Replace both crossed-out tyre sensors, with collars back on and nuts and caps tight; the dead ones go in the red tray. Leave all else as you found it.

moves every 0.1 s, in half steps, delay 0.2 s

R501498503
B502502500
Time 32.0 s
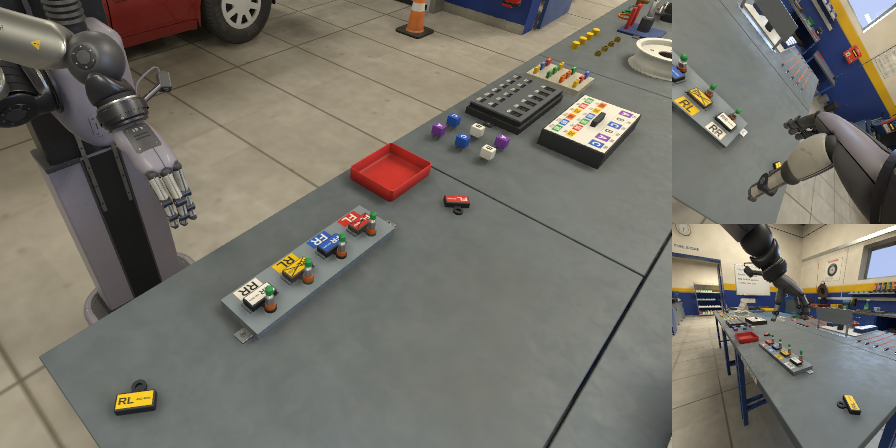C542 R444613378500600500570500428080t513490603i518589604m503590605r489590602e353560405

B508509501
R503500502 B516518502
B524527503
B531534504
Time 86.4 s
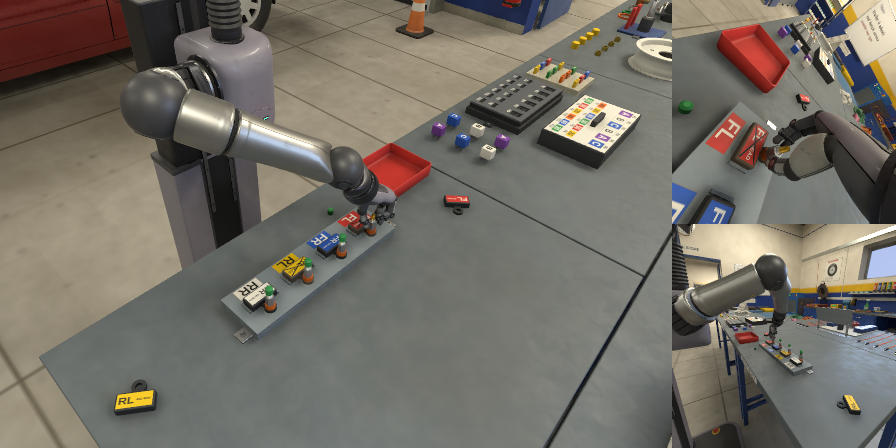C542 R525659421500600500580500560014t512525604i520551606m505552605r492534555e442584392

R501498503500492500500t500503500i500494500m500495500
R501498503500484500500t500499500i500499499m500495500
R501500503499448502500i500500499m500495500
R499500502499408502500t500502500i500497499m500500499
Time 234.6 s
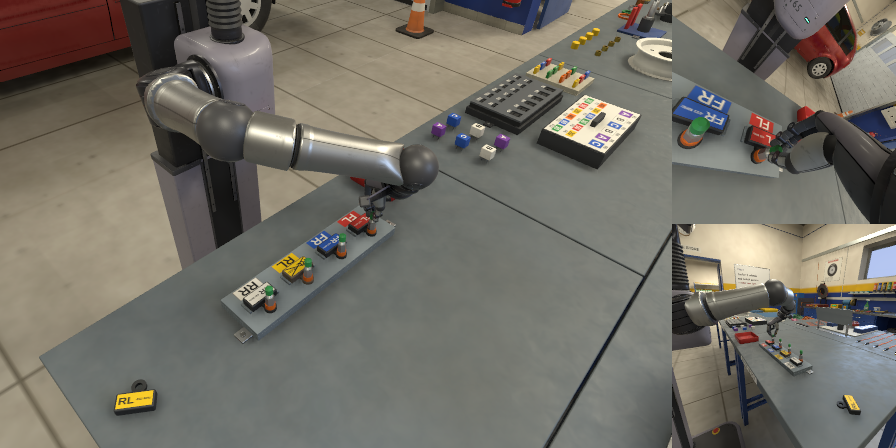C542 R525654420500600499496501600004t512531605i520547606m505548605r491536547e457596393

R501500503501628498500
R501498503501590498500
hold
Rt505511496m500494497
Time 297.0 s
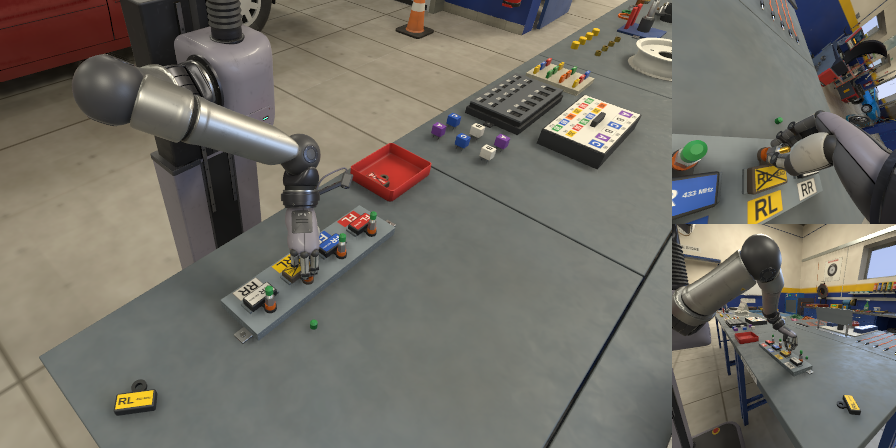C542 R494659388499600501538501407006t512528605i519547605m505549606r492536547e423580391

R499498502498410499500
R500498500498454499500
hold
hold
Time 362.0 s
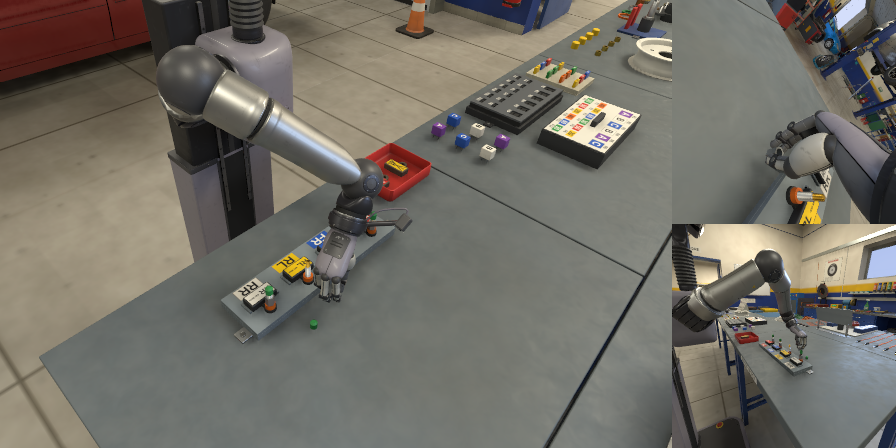C542 R506657376500600500472500404007t513526604i520545605m505547606r492534551e448574398

R466434535500386500500t500508498i499498499m500494497r500501498e337514497
R448458551500388500500i499497499
R440484559498392499500r500501498
R451510551498410499500e365600495
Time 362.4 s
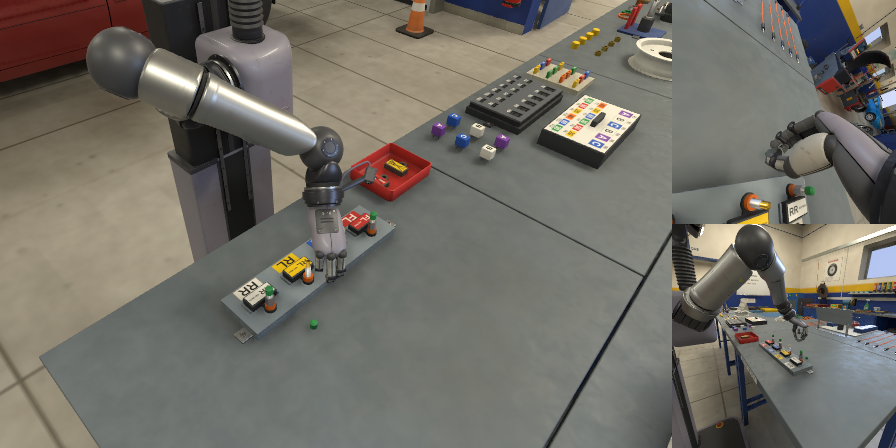C542 R502646379500600501531501405007t513526604i520545605m505547605r492535549e421575398

R470522537500434500500e411596492
R486520520500462500500e456568494
R497510508t499506498i500499500m500495498e481534496
Rr500500501e494512498
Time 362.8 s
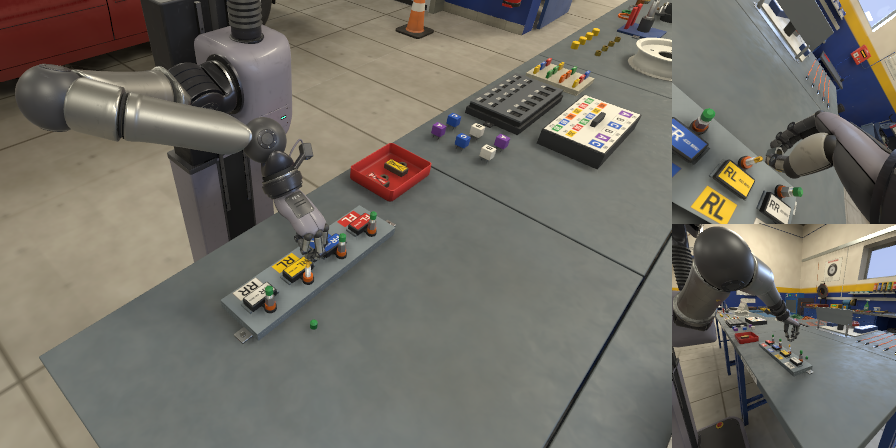C542 R494648388500600500575500434007t513526604i519545605m505547605r492536547e402590397

hold
hold
hold
hold
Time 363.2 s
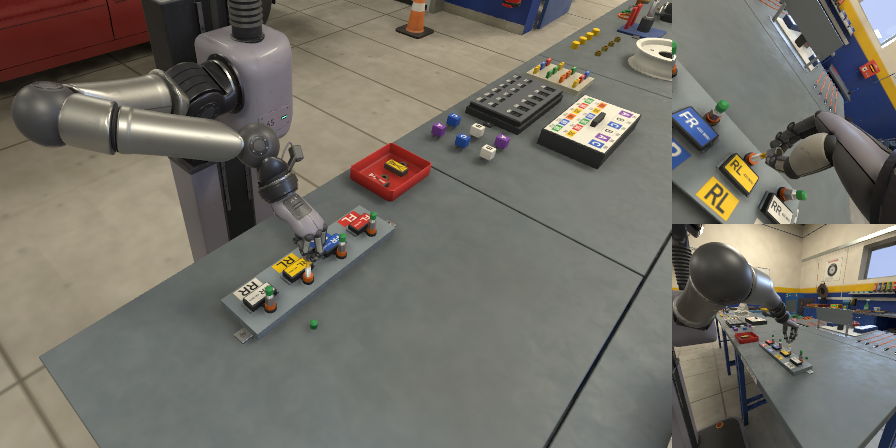C542 R494648388501600500576500435007t513526604i520545605m506547606r492536548e401592397

hold
R500500500
hold
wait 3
R505504503
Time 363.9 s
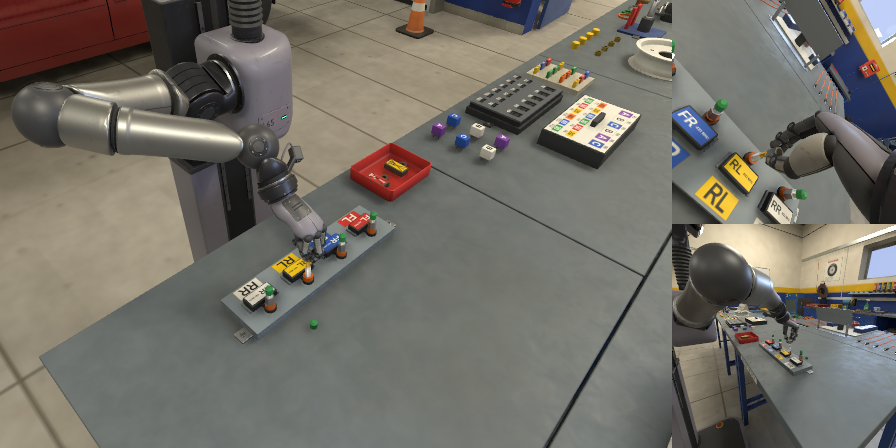C542 R494649387500600500576500435007t513526604i520545605m506547606r492536548e401592397

R508510503
R508514503
R504514501
R502510501
hold
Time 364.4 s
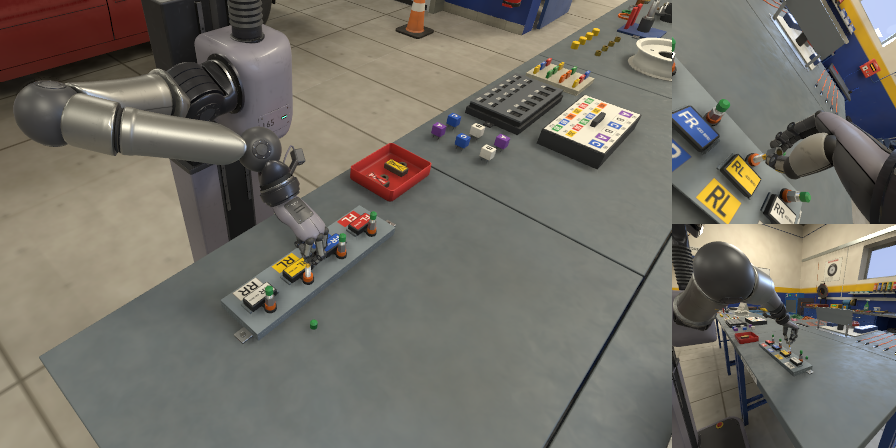C542 R495651388500600500576500435007t513526604i520545605m506547606r492536548e403591396

hold
hold
R502512501t499506499i500500499m499494497r500499501
R502524501
R502532501
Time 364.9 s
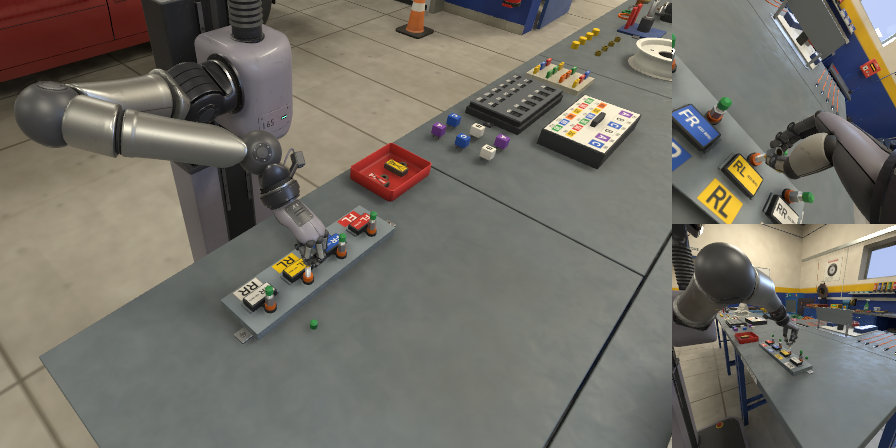C542 R495652388501600500576500435007t513526604i520545605m506547605r492536548e403591396

R502532504
R501526503
R501520503
R502510501500504500500
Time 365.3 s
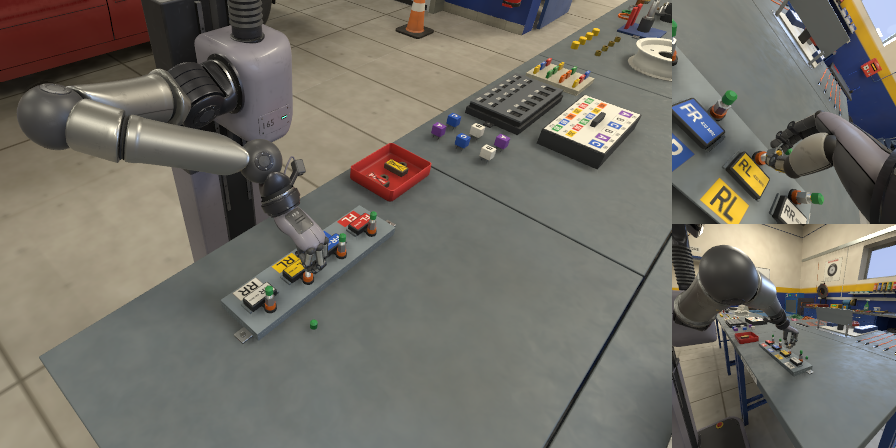C542 R495657388500600500576500435007t513526605i520545604m505547605r492535549e404592395

R502504501500514500500
R502502501501550503500
R502502501501588503500t499505498i500498500m500496498
R502502501500616500500t499504499i500499501m500496499e616442490
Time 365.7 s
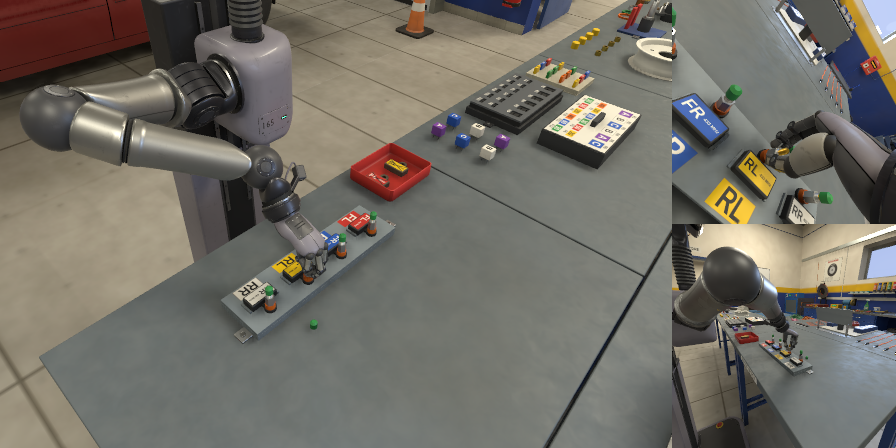C542 R495659388500600500572500431007t513526605i520545604m505547605r492535549e407590394

R502500501498626499500t499505498i500499500r500500501
R500500500498628499500t500507498m500495498
R498500499499628502500i499498499m500494497r499500500
R497500501499628502500t501508498r500500499
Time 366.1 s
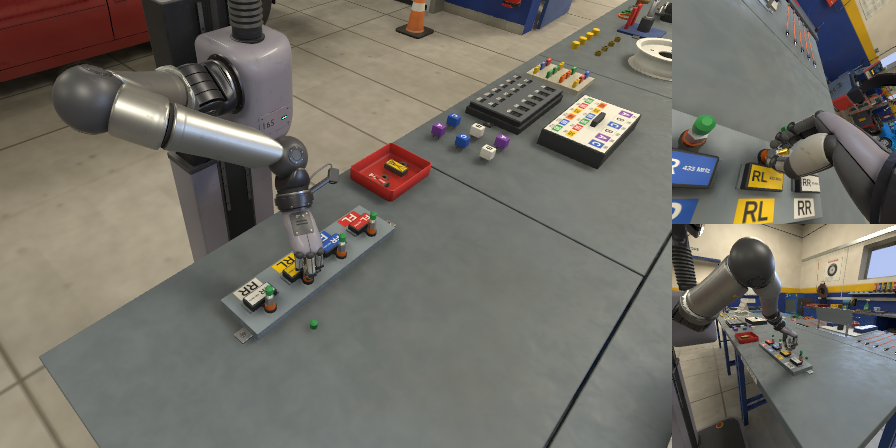C542 R495659387500600501504501400007t512526604i520544605m505548606r492535550e428581393

R499500502499628502500t501509498m499493497r500501498
R498500503500628500500
R498500503500628500500r500501498
R498500503500628500500e541526494
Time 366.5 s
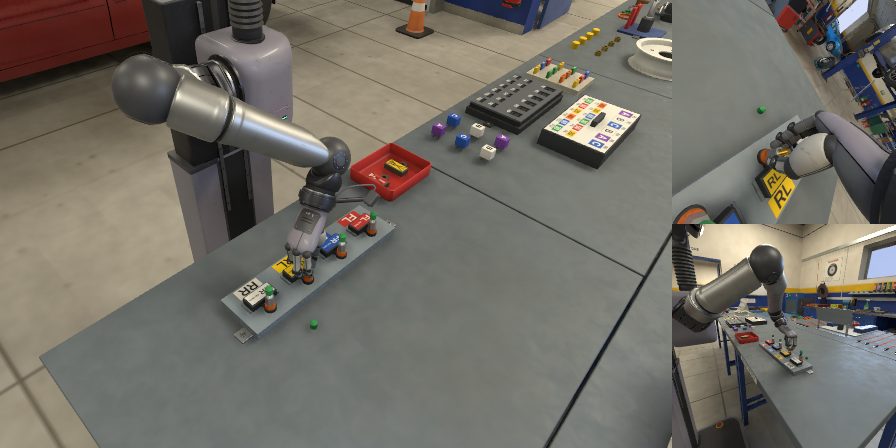C542 R494659387500600500433500426007t512526604i519544605m505548605r492536548e445580394

R498500503499628502500
R498500503499628502500
R498500506500628500500
R498500506500628500500
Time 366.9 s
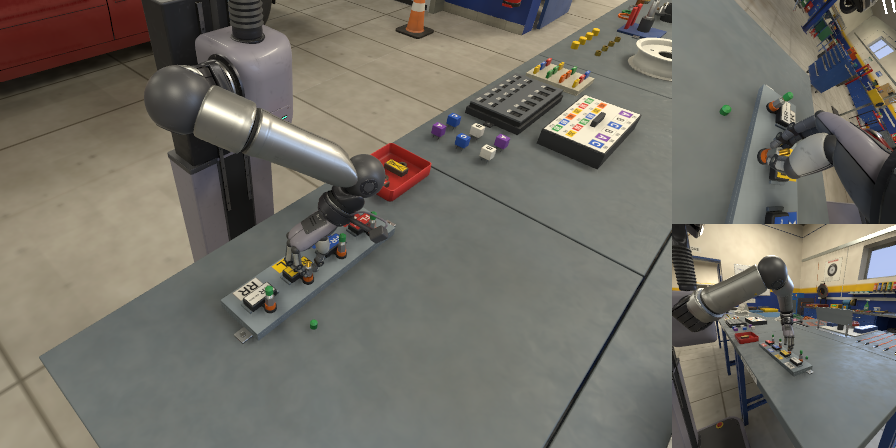C542 R494659387500600500401500485007t512526604i519544605m505548605r492536547e451584393

R499500504500628500500
R501500506500628500500
R501500506500628500500
R501500506500628500500
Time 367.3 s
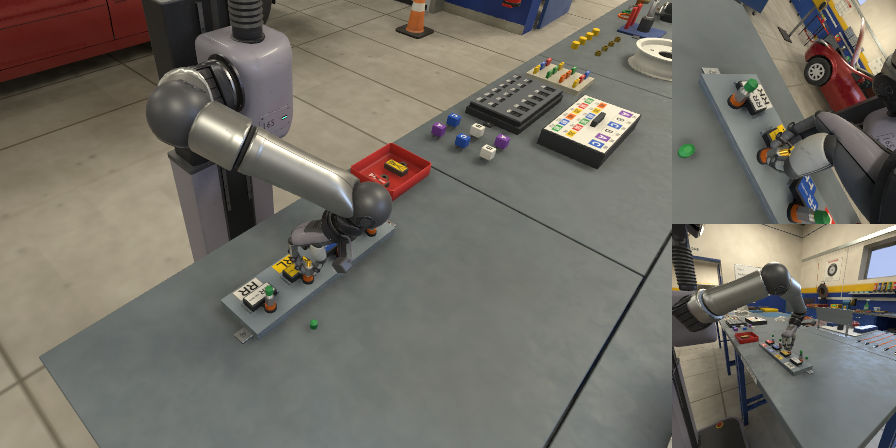C542 R493659388500600500419500559007t512526604i519544605m505547605r492536547e447588391

R502500504500628500500
R504500505500628500500e405512493
R504500505500626500500e393520497
R503500502500628500500
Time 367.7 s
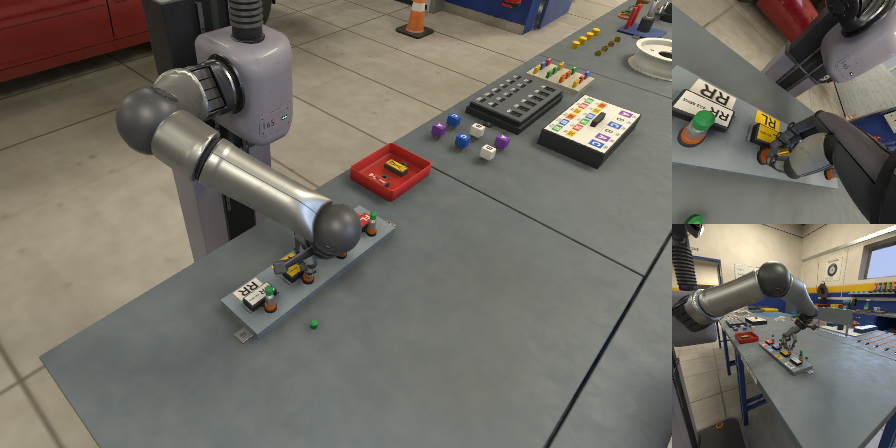C542 R494659388500600500484500599007t512526604i519544605m505547606r492536547e434589389

R503500502500628500500
R503500502501628498500
R505500503501628498500
R506500502501628498500
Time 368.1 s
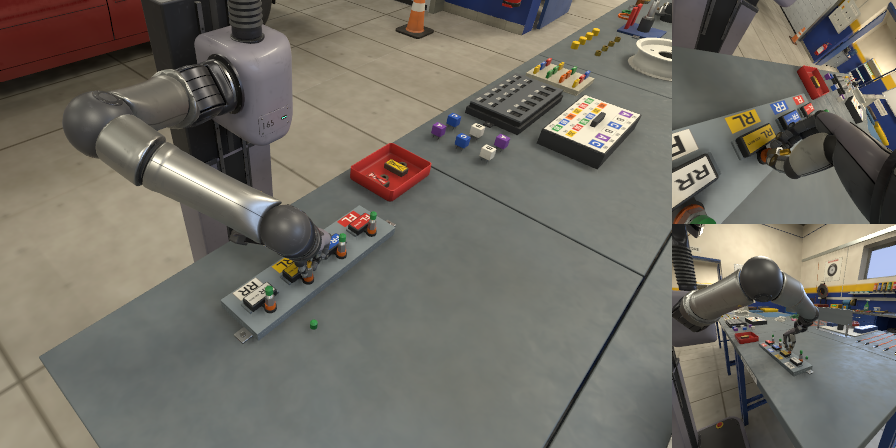C542 R494659388499600499565501576007t512526604i519544605m505547605r492536547e415591391

R508500503501620498500e478422546
R506498502501584498500
R503498499501544498500
Rt501507499
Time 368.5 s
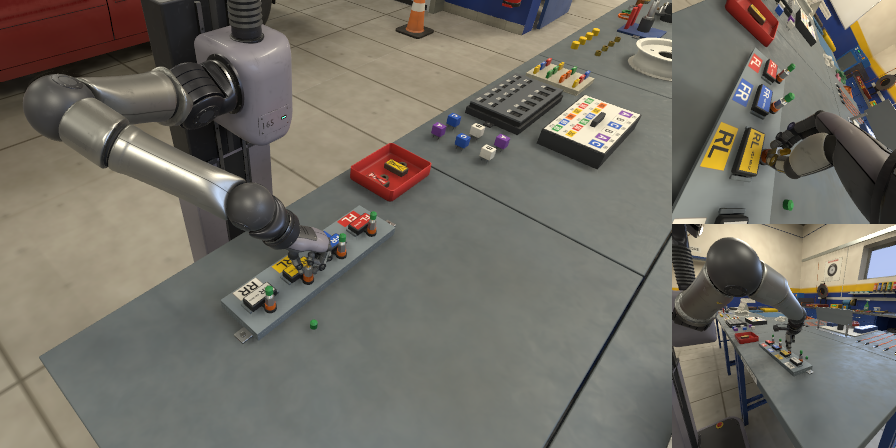C542 R495659389500600500599500516007t512526604i519544605m505547605r492536547e409581398

Rt501506499i500499500m500494498r500500501
hold
R502500501m500495497r500499501
Rt500505499m500496498
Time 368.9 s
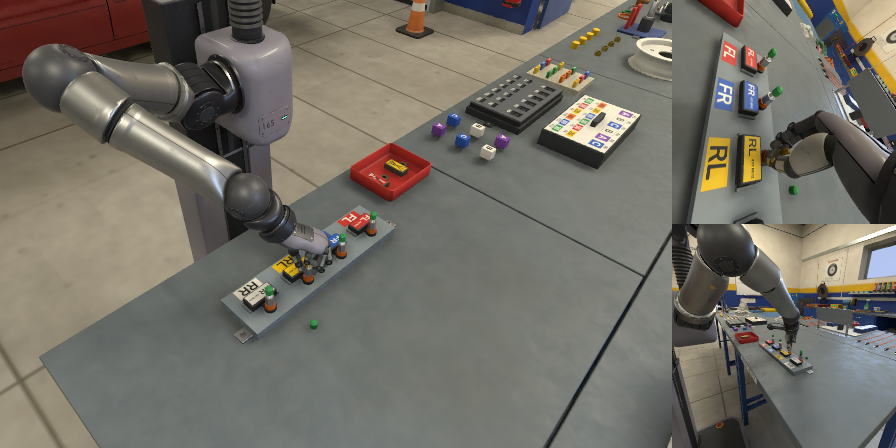C542 R495659388500600500600500510007t513526605i520544605m505547606r492536547e409579399

R502500501500498500500t500502500i500500499m500499500r500500499
R502500501500496500500t500499500i500501500m500501500r500501499
R502500501500490500500t500498500i500503500m500502500
R502500501500478500500t500497500i500504501m500504500
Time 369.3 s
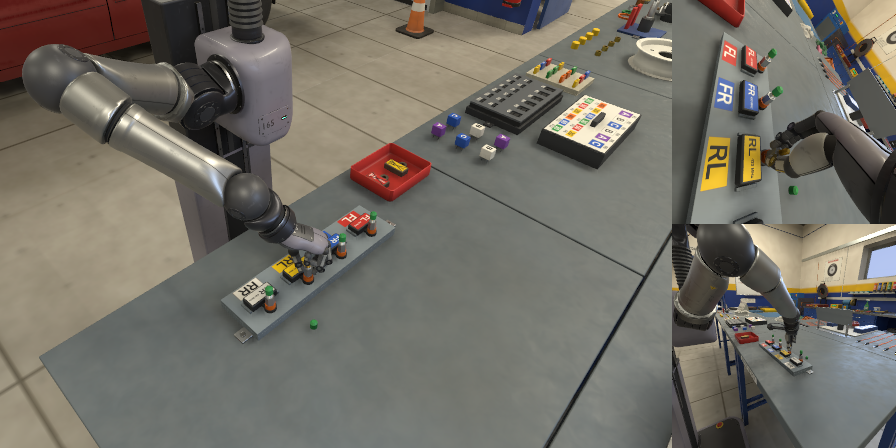C542 R495659388500600500599500511009t513525605i520544604m506548606r492536547e409580399

R502500501499444502500t500496500i500505500m500505500
R500500500499408502500t500494499i500510500m500509499r500499504
R498500499500384500500t500496499i500509500r500498505
R498498499501376498500t500499500m500505500r500498506
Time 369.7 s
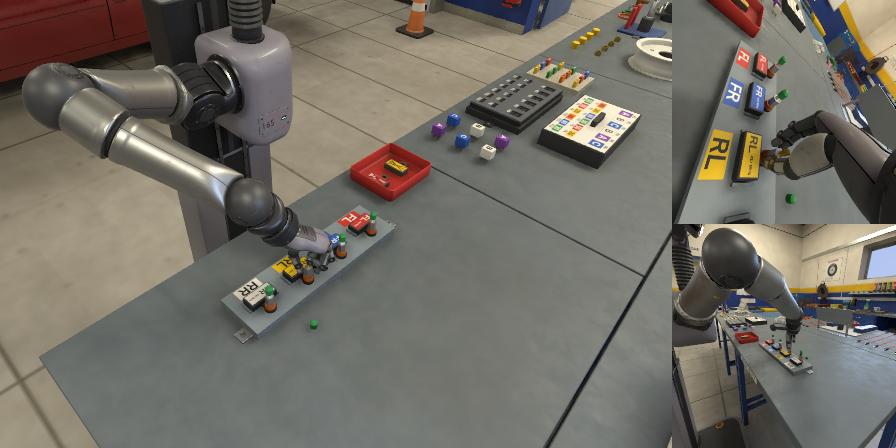C542 R495659388499600499592501539019t513520605i520550605m506553606r492536548e408588395

R499496502501372498500t500502500r500499504
R501496503501372498500r500499503
R501498503501372498500i500501500
R501498503500372500500
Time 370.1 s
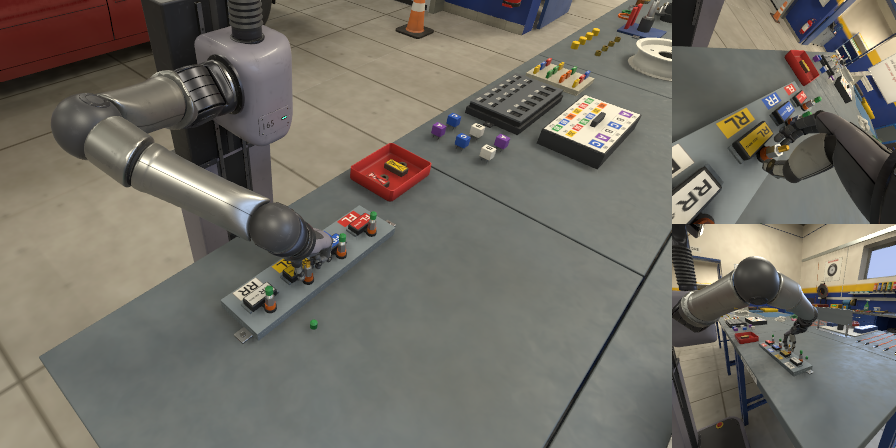C542 R494659388500600499531501595025t513520605i520557605m506558606r492534554e422592389

R499498502500372500500r500500501
R499498502500374500500
R499498502500374500500
R501498503499374502500
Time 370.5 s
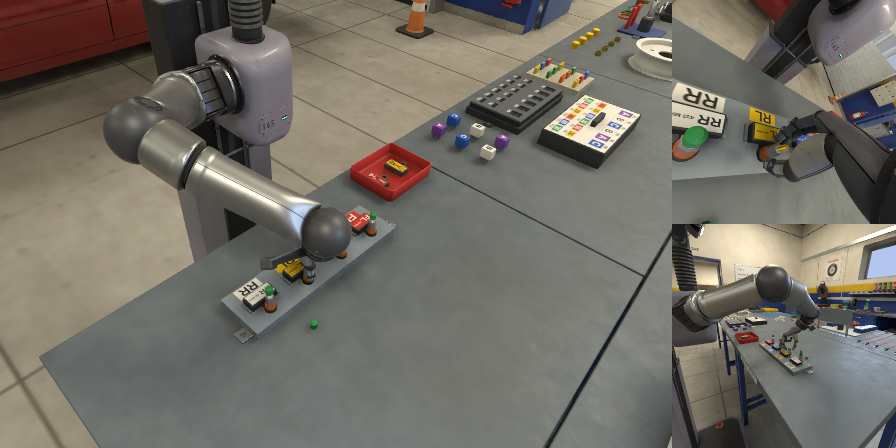C542 R494659388501600500465500594025t513521605i520558605m506558606r492534555e439591388

R501498503499374502500
R501498503499374502500
R501498503500374500500
R501498503500372500500
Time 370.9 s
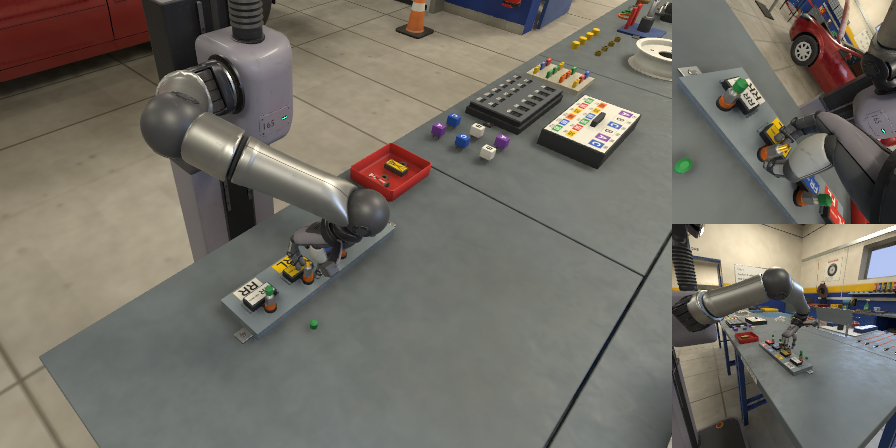C542 R494659388500600500410500543025t513521605i520558605m506558606r492534555e449589391

R501498503500374500500
R501498503500374500500
R501498503500374500500
R499498502500374500500
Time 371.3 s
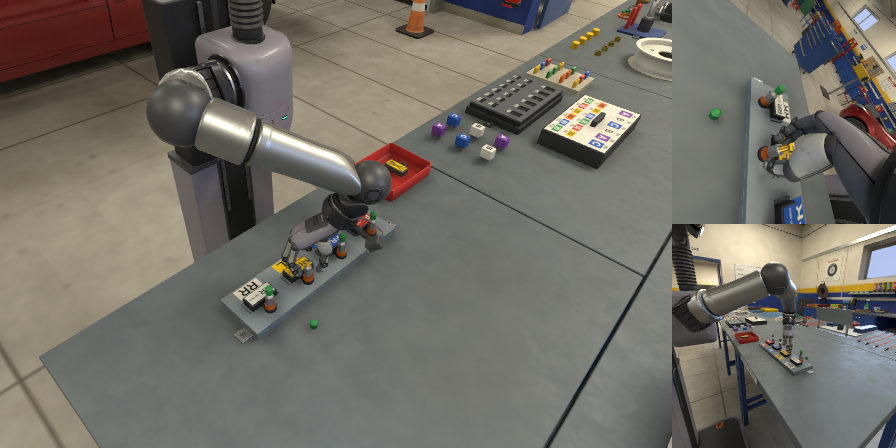C542 R494659388501600500405501468025t513521605i520558605m506558606r492534555e449585392

R499498502500374500500
R501498503500374500500
R501498503499374502500
R501496503498374499500
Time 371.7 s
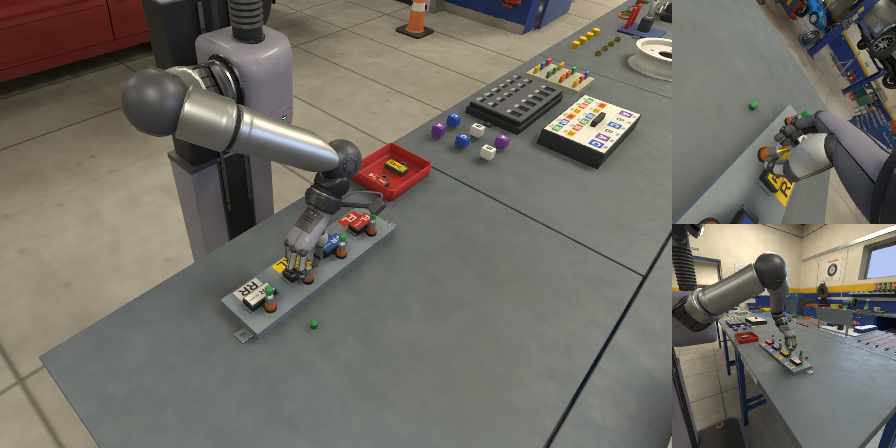C542 R494659388500600501463501407025t513521605i520558605m506558606r492534555e439582392

R501496503498374499500
R501498503498372499500
R502498504500372500500e367572511
R502498504498380499500
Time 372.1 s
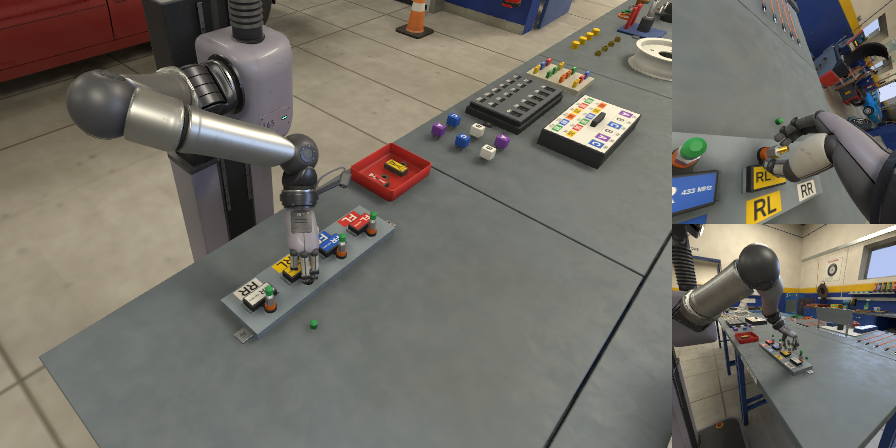C542 R494659388500600501538501408025t513521605i520558605m506558606r492534555e418586392

R503498502498416499500
R502498501497456498500
hold
hold
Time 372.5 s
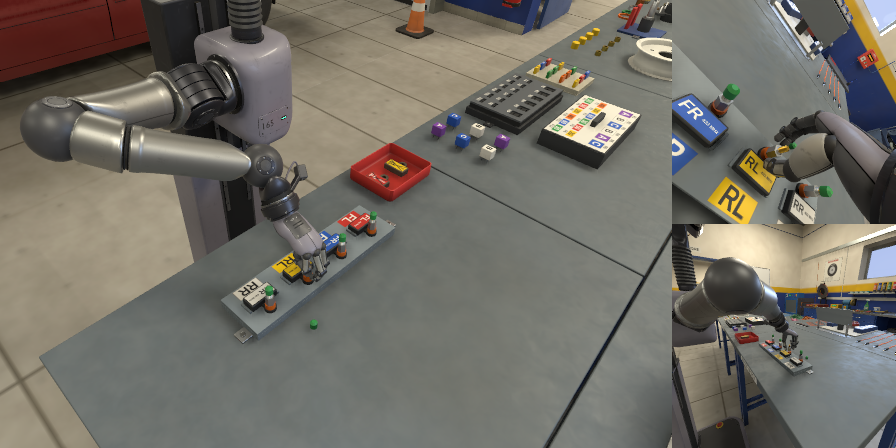C542 R494659388501600500576500435025t513521605i520558605m506558606r492534555e403597394

hold
Rt500504500i500497500m500495500
R502500501501502503500t500505500i500496500m500494500
R502500501501504503500t500505500i500496500m500494500
Rt500504500i500496500m500494500
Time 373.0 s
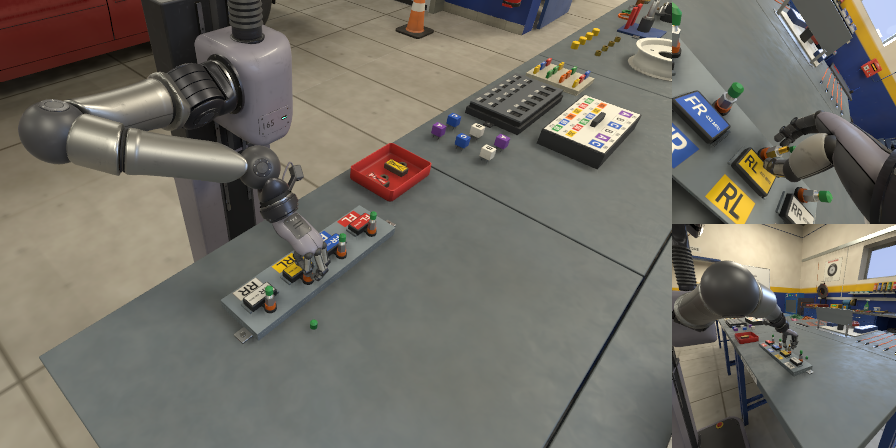C542 R494659388501600500576500435019t513523605i520556605m506555606r492534555e403597395

R502498501500506500500t500504500i500496500m500494500
Rt500504500i500496500m500494500
R501498503500508500500t499500500i500496500m500499499
R501500503500516500500i500496500
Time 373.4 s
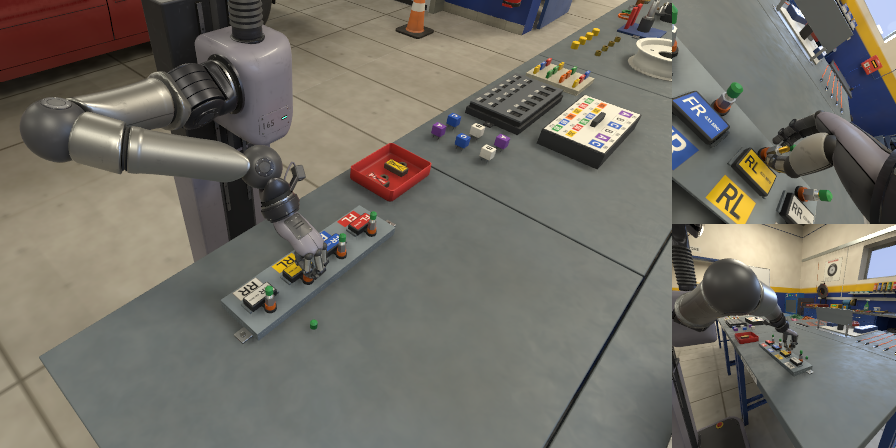C542 R494659388500600500574500433011t513526605i520551605m506549606r492534555e404596394

R499500502500550500500i500495500
R500500500500586500500i500495500
R502500501500614500500i500495500
R504500501499624502500t501505499i500500499m499498500e633442489
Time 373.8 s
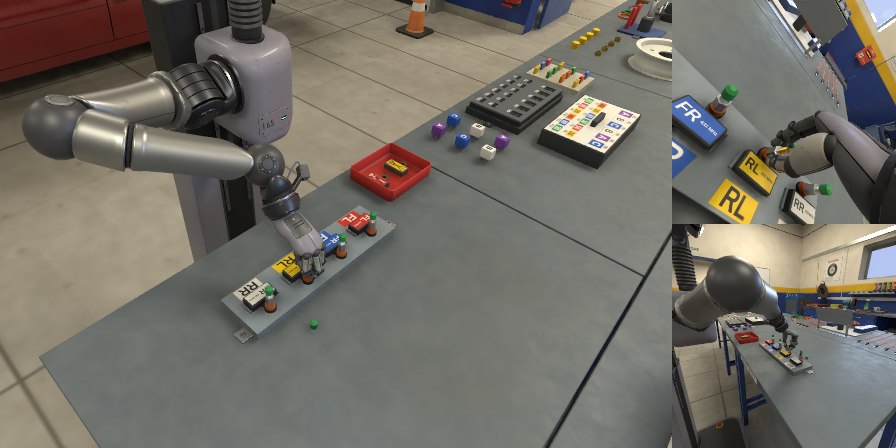C542 R494659388500600501554501416010t512525605i520546606m506550605r492534555e410591393

R503498502497628501500t501510498i499499499m499496499r500500499
R502498501497628501500t502514496i499497498m499494497r500500497
R501498503498628499500m500493496
R501498503498628499500i499495498m500492496
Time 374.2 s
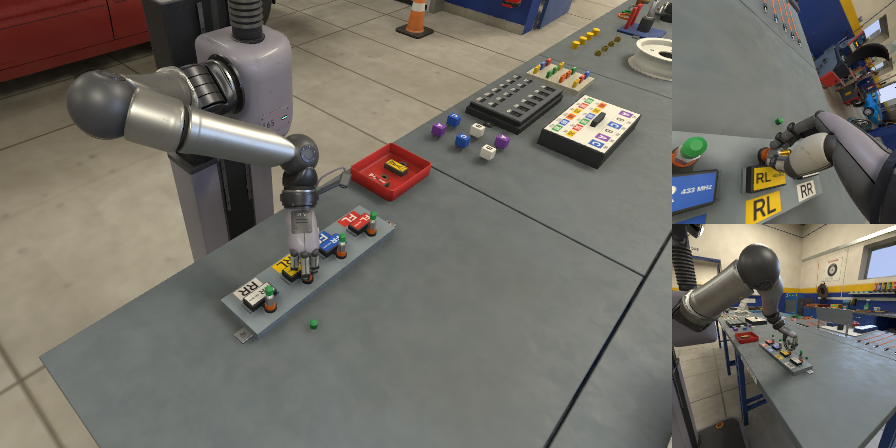C542 R494659387500600501491500400007t512527605i520545605m505550606r492534555e433583392

R501498503500626500500r500500498
R501498503500626500500t500510497m499491497r500500498
R501498503500626500500r500500498
R501498503499628502500e537510503
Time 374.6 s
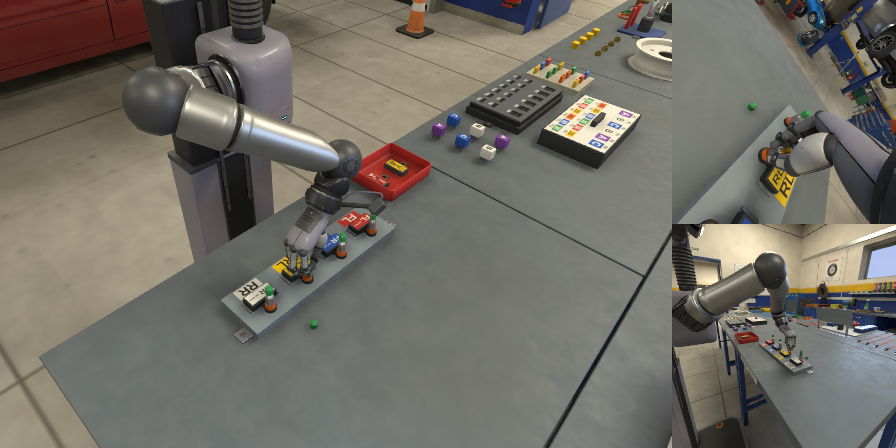C542 R494659387500600500424500435006t513529604i520544605m506550605r492534552e446583393

R501500503500628500500r500500498
R501500503500626500500
R501498503500626500500
R501498503500626500500m500492496r500501498
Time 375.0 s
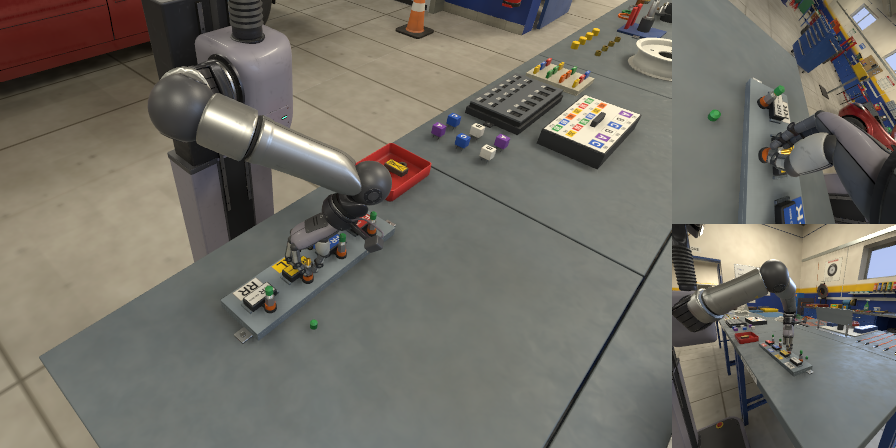C542 R494659388500600500401500516005t513528604i519543604m505550606r492534549e451586392

R501498503500628500500
R501498503500628500500
R502498501500626500500e430514486
R501498503500626500500t499511497i499497499r500501499
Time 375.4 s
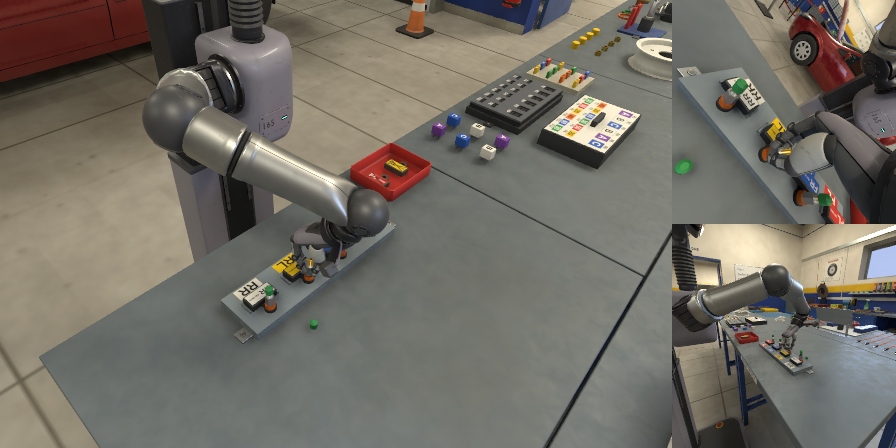C542 R494659388500600500441500581005t513528604i519543604m505550606r492535548e445589390

R501498503500626500500
R499498502500628500500
R501500503502628501500
R501500503503628499500
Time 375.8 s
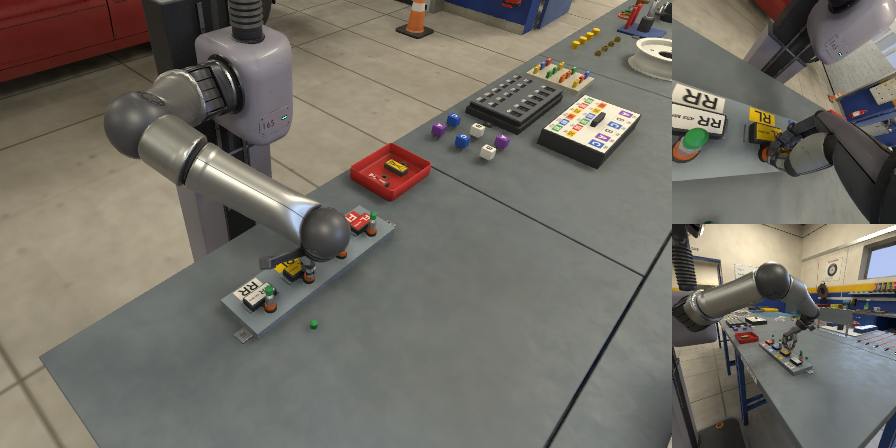C542 R494659388500600499504501600005t512528605i519543604m505550606r492535547e429590389

R501500503501626498500
R502498501500626500500
R503498502500626500500
R505500503501620498500
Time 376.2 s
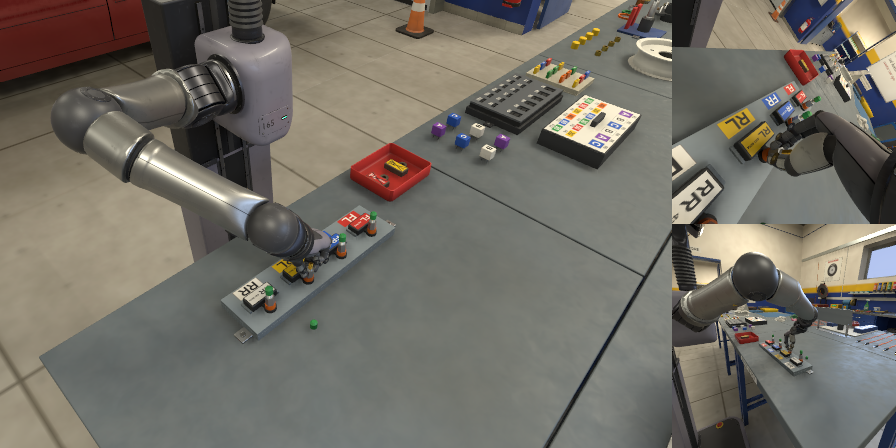C542 R494659387500600499573501569005t512528605i519543604m505550606r492536547e412590393

R503498502501584498500
R502498501501544498500
hold
hold
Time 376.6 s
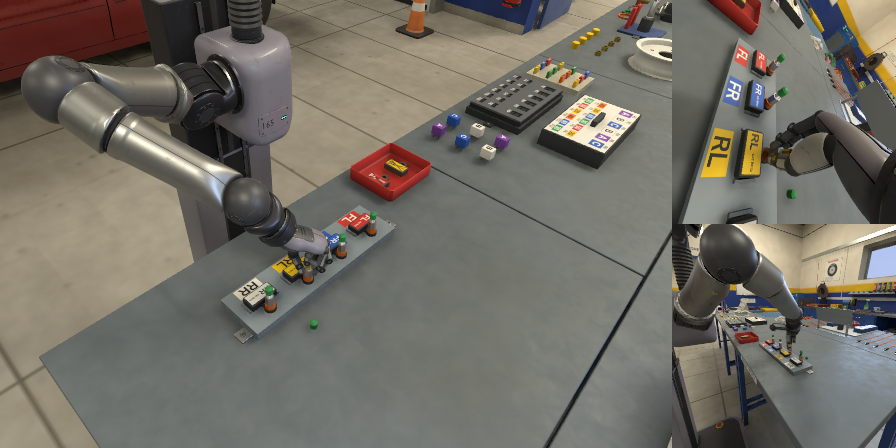C542 R494659388500600500599500511005t512528605i519543604m505550606r492536547e409579399

hold
hold
hold
R502500501500498500500t500508497i500498499m500493497
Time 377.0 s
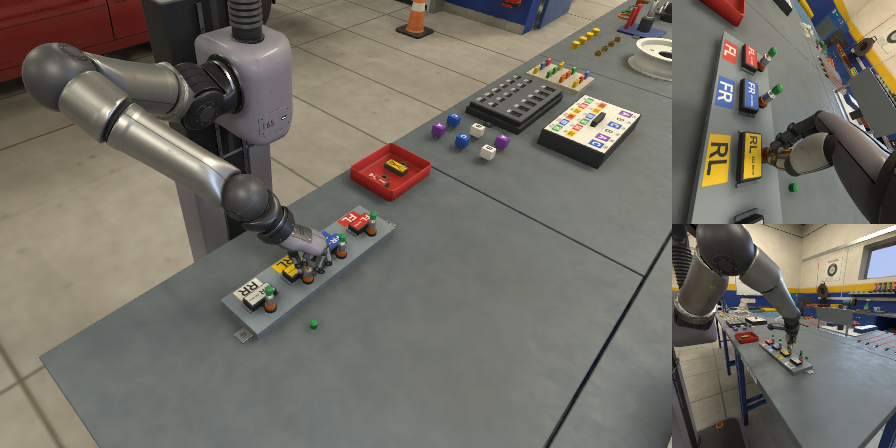C542 R494659388500600500600500510005t512528605i519543604m505550606r492536547e409579400

R502500501500496500500t500503499i500499500m500498499
R502500501500490500500t500499500i500501500m500501500
R502498501500478500500t500498500i500502500m500502500
R502500501500444500500t500497500i500504500m500503500e492560473
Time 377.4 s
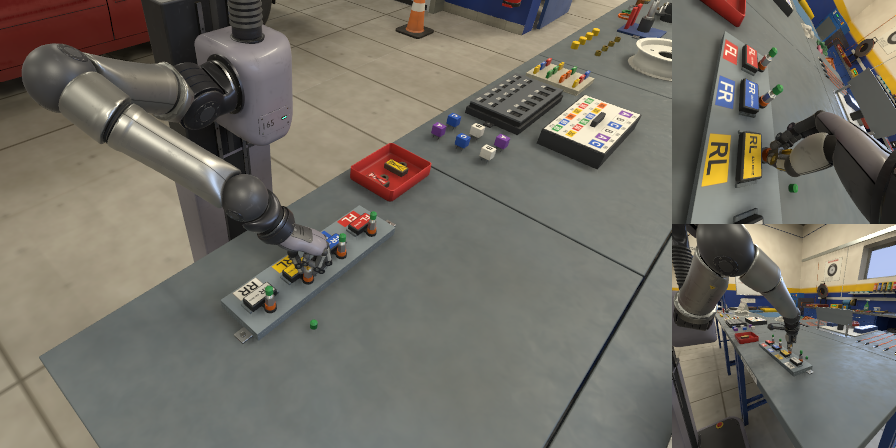C542 R494659388500600500599500512007t512527605i519544605m505551606r492536547e408580399

R500500500500408500500t500496500i500505500m500504500
R498500499500384500500t500494500i500511501m500506500r500499504
R500498500501376498500t501496500i500510501r500499505
R502496504501374498500r500500506
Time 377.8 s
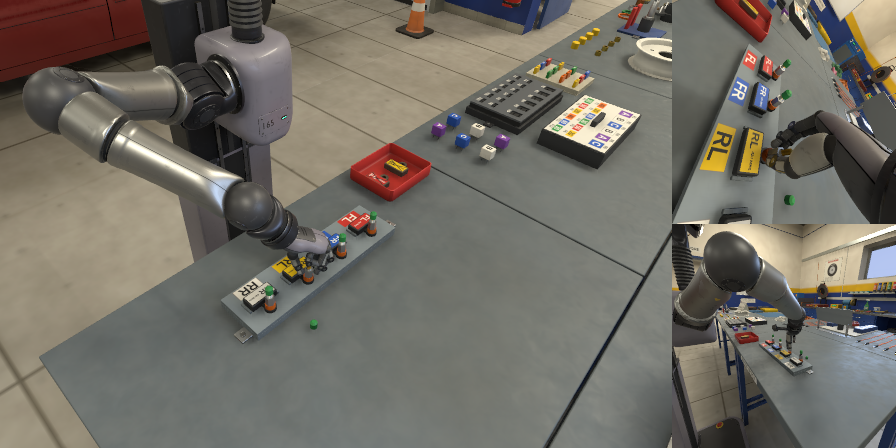C542 R494659388499600500588501547014t512524605i519548605m505554606r492536547e410590393

R502496504501372498500r500499505
R502498504501372498500r500499504
R501500503500372500500i500501500
R501500503500372500500
